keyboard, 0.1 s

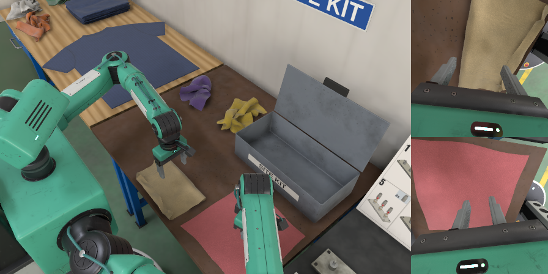R 107 905 503, -1 100 -1, -57 -1 -82, 35. L -133 935 768, 0 100 0, -75 1 -67, 85. Base. Camera 1012, -1 71 70, 100 2 0

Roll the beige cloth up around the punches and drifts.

R> d2 s1 e1 L> d2 f1 s1 e1
